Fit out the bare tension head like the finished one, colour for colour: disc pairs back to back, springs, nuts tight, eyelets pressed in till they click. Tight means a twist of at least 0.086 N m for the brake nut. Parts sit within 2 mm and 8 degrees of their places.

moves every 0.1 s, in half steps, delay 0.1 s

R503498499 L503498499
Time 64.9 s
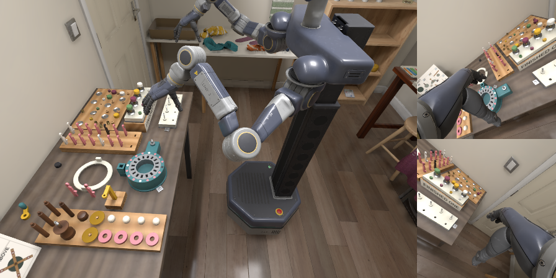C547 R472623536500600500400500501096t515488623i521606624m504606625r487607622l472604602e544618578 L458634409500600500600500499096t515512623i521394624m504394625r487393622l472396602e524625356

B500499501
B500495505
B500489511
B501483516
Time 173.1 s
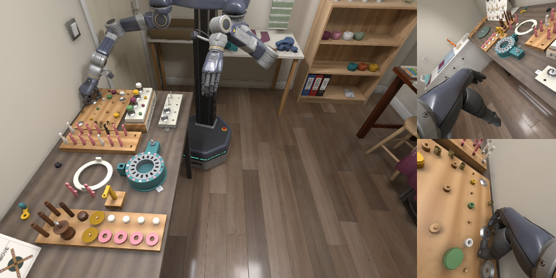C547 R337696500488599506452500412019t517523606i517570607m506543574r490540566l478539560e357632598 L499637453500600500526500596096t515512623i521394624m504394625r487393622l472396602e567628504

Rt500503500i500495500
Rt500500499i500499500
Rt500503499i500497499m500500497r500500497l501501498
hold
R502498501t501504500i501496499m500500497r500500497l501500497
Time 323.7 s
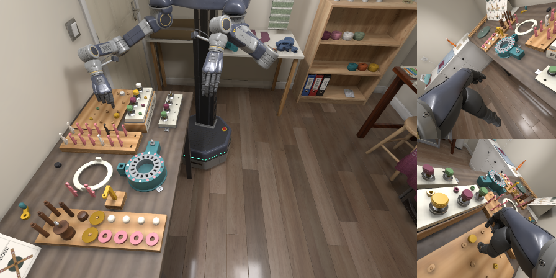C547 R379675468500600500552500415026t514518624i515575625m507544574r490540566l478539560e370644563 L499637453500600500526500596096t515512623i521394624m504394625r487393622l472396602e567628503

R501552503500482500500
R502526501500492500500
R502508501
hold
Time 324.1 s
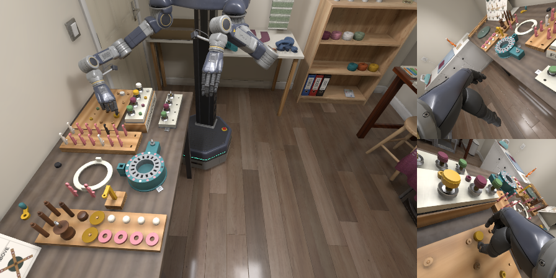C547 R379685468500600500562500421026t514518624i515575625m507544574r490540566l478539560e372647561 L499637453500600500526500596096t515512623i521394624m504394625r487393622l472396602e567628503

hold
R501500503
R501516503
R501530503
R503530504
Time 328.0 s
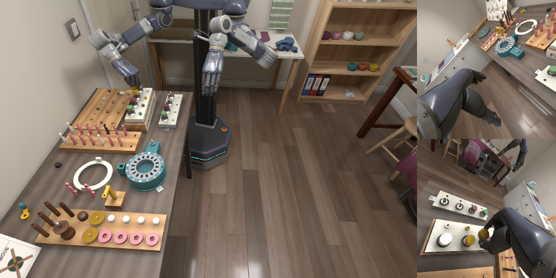C547 R412656480500600499593500464012t515528624i516564625m507545563r490543556l478542551e373638554 L499637453500600500526500596096t515512623i521394624m504394625r487393622l472396602e567628504

R599504536501468498500
R594512536500468500500e525510475
R588528535500468500500e528516479
R571550528500468500500e529524484
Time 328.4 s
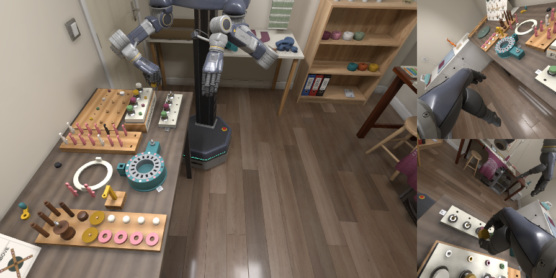C547 R434657488500600500599500488012t515528624i516564625m507545563r490543555l478542551e378641549 L499637453500600500526500596096t515512623i521394624m504394625r487393622l472396602e567628503

R547574519500468500500e527532492
R524578511501474498500e521532500
R509564505501482498500
R501540503500488500500
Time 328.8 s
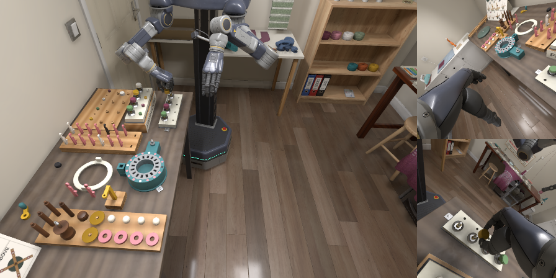C547 R445671492500600500599500511012t515528624i516564625m507545563r490543555l478542551e384647547 L499637453500600500526500596096t515512623i521394624m504394625r487393622l472396602e567628503

R499518502
R499504502
hold
hold
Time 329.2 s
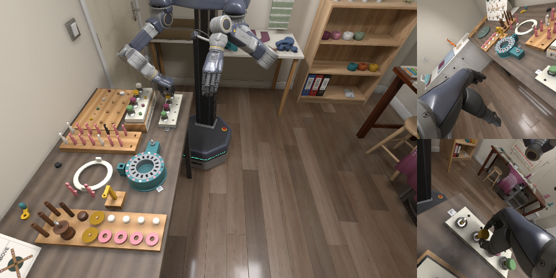C547 R445677492500600500599500516012t515528624i516564625m507545563r490543555l478542551e385650547 L499637453500600500526500596096t515512623i521394624m504394625r487393622l472396602e567628504

R499504502
R501510503
R501514503
R499516502498502499500
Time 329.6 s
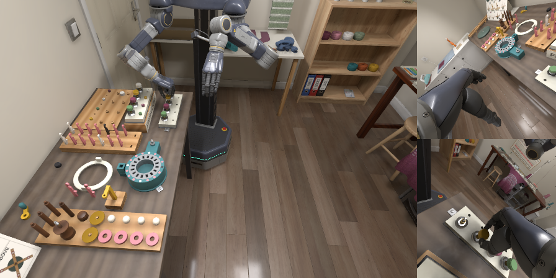C547 R445679492500600500599500516012t515528624i516564625m507545563r490543555l478542551e385650548 L499637453500600500526500596096t515512623i521394624m504394625r487393622l472396602e567628504

R499510502498514499500
R501502503500528500500
R499498502500548500500
R498498504500562500500e483524543
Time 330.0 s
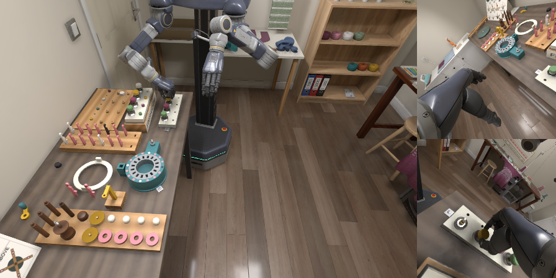C547 R445681492500600500600500501012t515528624i516564625m507545563r490543555l478542551e385653551 L499637453500600500526500596096t515512623i521394624m504394625r487393622l472396602e567628504

R498498504500552500500
R499498502500534500500
R501500503500518500500
hold
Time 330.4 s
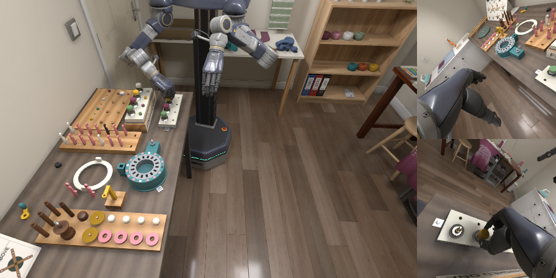C547 R445681492500600500594500467012t515528624i516565625m507545563r490543555l478542551e382658558 L499637453500600500526500596096t515512623i521394624m504394625r487393622l472396602e567628504

hold
R495494504504498514500t502509498i501490497
R490490501510498528500t500503499i500497499
R484490491511498534500t500498500i500499500
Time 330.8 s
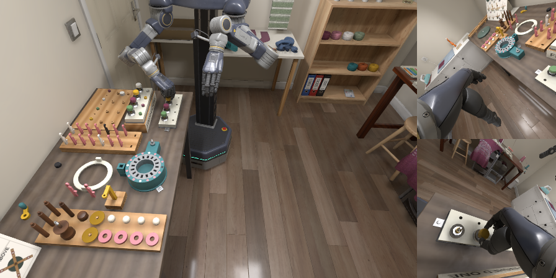C547 R445680492493600502594507467012t516529623i515567625m507545563r490543555l478542551e382656557 L499637453500600500526500596096t515512623i521394624m504394625r487393622l472396602e567628504

R476490482510498531500t500495501i501499500
R468494487508498523500i501498499
R468496501505496512500t500497500i501496499
R473498515i501496499e486492508
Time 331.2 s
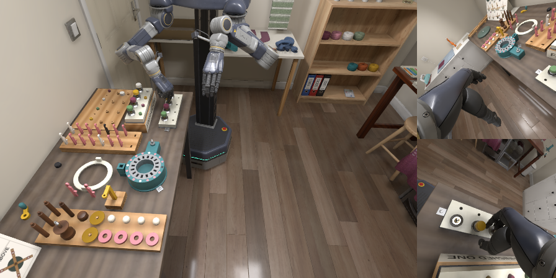C547 R439679489474596509591527469018t516526624i515572626m507545563r490543555l478542551e383647548 L499637453500600500526500596096t515512623i521394624m504394625r487393622l472396602e567628504

R482498529499496502500i501496500
R496500537499496502500i501497500
R511500538502496501500i501499500
R522502530503494499500
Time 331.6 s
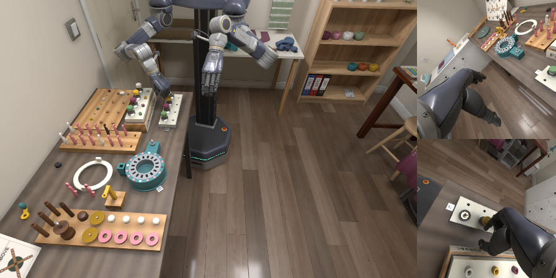C547 R436678495473596508591528471015t515525623i516564625m507545563r490543555l478542551e380647551 L499637453500600500526500596096t515512623i521394624m504394625r487393622l472396602e567628504

R526502519i501504500
R528502504500496500500i500506501
R525500488i500506501m500500501
R515500476500496500500i499507501
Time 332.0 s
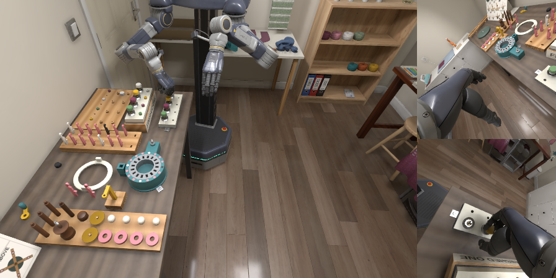C547 R442679497473596508592528474015t515525623i517565624m507545563r490543555l478542551e381648550 L499637453500600500526500596096t515512623i521394624m504394625r487393622l472396602e567628504

R505500466i498507501
R490500460497498501500i498506501
R477502467i498500500
R469500481500498500500i499496499
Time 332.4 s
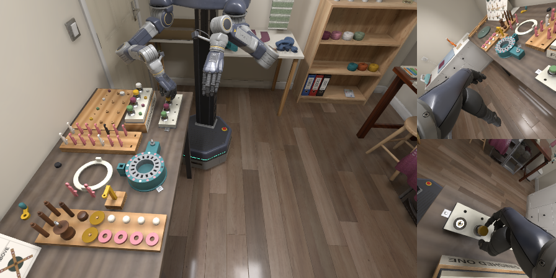C547 R443679491473596507593528477021t515525623i516576626m507545564r490543555l478542551e384646546 L500637453500600500526500596096t515512623i521394624m504394625r487393622l472396602e567628504

R468498496500496500500i499495499
R473498515i500494499e483496514
R483498527497496501500i501495500
R494500536i502495500
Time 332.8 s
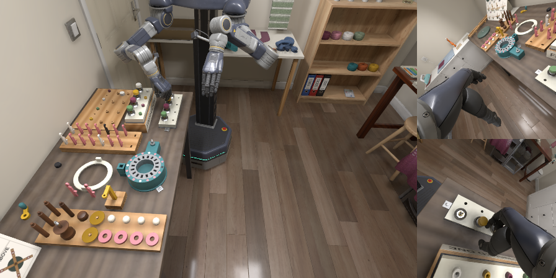C547 R437679490473596506594528478019t515525623i514572625m507545564r490543555l478542551e382645547 L499637453500600500526500596096t515512623i521394624m504394625r487393622l472396602e567628504

R507502541503496499500i501497500
R519502536503496499500i501502501
R528502524500494500500i500505501
R530502507i500506501
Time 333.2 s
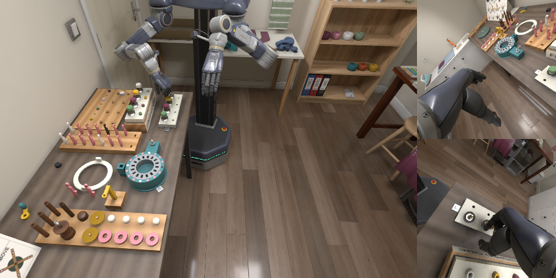C547 R438679497473596505594528481015t515525623i516564624m507545564r490543555l478542551e380647551 L499637454500600500526500596096t515512623i521394624m504394625r487393622l472396602e567628504

R528500490502496501500i500506501
R518500476
R507498467498498499500i499507501
R492500461497498501500
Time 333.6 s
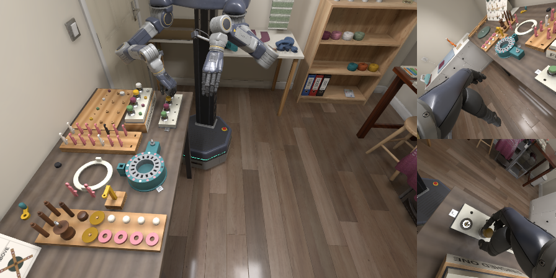C547 R444679495473596505595528484018t515525623i517571626m507545564r490543555l478542551e383647547 L499637454500600500526500596096t515512623i521394624m504394625r487393622l472396602e567628504

R481502464499498502500i498499500
R473502478500498500500i499496499
R469498494498496499500i499494499
R473498512i500494499
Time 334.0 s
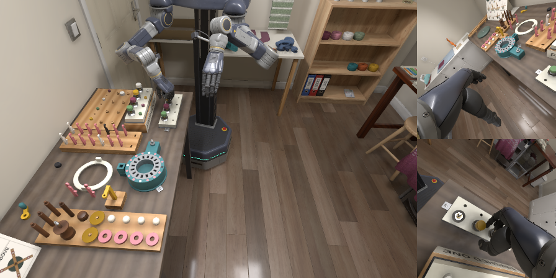C547 R440679488473596505595528486020t515525623i515574625m507545564r490543555l478542551e385645545 L499637453500600500526500596096t515512623i521394624m504394625r487393622l472396602e567628504

R479498525499498502500e481500517
R492500535502496501500i501495500
R505500541502494501500i501498500
R516500536
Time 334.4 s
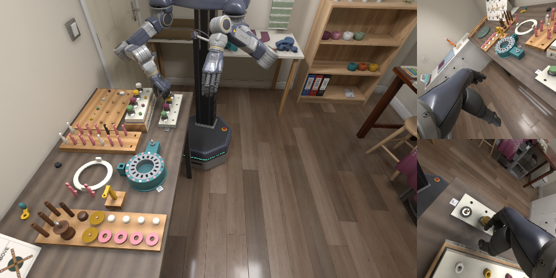C547 R436679493472596503595528488015t515525623i515564624m507545564r490543555l478542551e381645548 L499637453500600500526500596096t515512623i521394624m504394625r487393622l472396602e567628503

R525502525500496500500i501505501
R529502509500496500500i500506501
R528500495500496500500i500506501
R521500479500496500500i499506501
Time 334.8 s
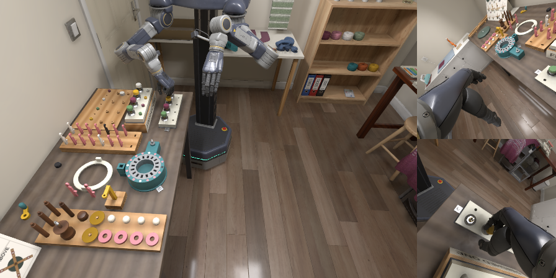C547 R441679497472596503595528491016t515525623i516566625m507545564r490543555l478542551e382647549 L499637453500600500526500596096t515512623i521394624m504394625r487393622l472396602e567628504

R511500467i499506501
R497500460498498499500
R484502464i499499500
R474500477500498500500i499497500
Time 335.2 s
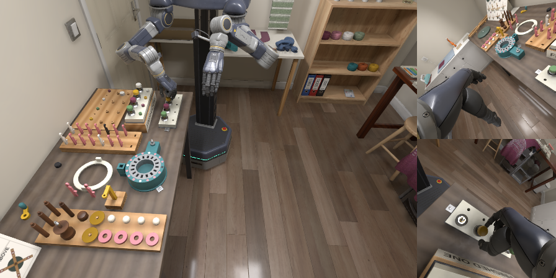C547 R443679490472596502596528494020t515525623i516575626m507545564r490543555l478542551e385645544 L499637453500600500526500596096t515512623i521394624m504394625r487393622l472396602e567628504

R470498493499496502500i499495499
R471498511i500495499e484496512
R476498523500496500500e480500519
R486498533500496500500i501496500e482506520
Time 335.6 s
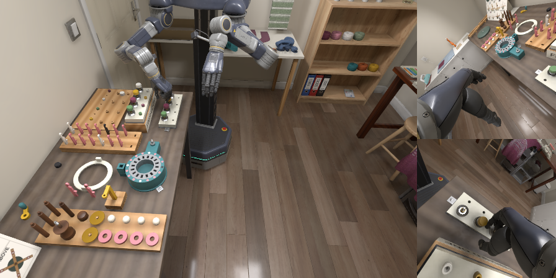C547 R437679488472596501596528495019t515525623i514571625m507545564r490543555l478542551e384644545 L499637453500600500526500596096t515512623i521394624m504394625r487393622l472396602e567628503

R499502543500496500500i501497500
R514502542502496501500i501502500
R525502530502496501500i501505501
R530502512501496498500i500506501
